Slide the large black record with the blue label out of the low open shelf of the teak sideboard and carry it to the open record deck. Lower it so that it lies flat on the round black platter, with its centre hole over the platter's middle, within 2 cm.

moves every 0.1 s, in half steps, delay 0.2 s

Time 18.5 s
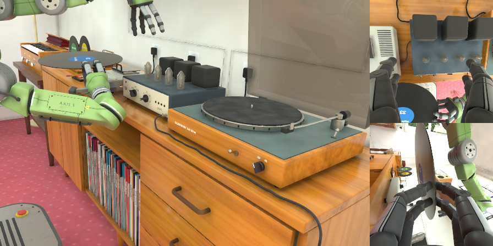C519 R431548517459464584510407465000t518497645i518508646m482508646r482497645e382552454 L471521560525597504556489418126t518574647i518426647m482426647r482574647e389499545

R578458440500526500500
R579462438498528501500
R578468436498530501500
R576474434499530503500
R575478433499530503500
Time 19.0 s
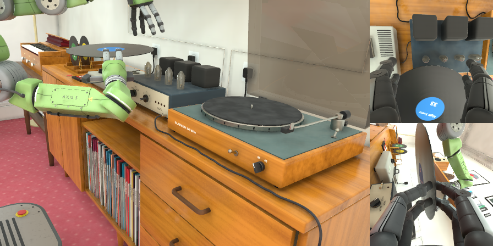C519 R454538501481466592501406466000t518497645i518508646m482508646r482497645e389550453 L471521560525597504556489418126t518574647i518426647m482426647r482574647e389499545

R575482433499530503500
R574486435499530503500
R575490437497530503500
R575494437499530504500
R573498438499530504500
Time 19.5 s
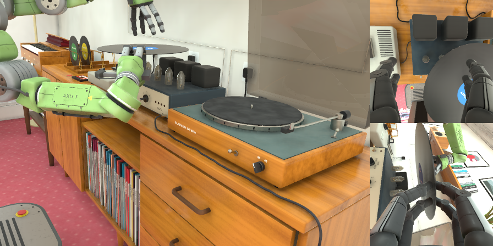C519 R475533483507469595494405470000t518497645i518508646m482508646r482497645e398548449 L471521560525597504556489418126t518574647i518426647m482426647r482574647e389499545

R573500439499530503500
R574504441497530503500
R573508444497530505500t500521488i500463472m500463473r500531481
R573510446497530505500
R574512448495530504500
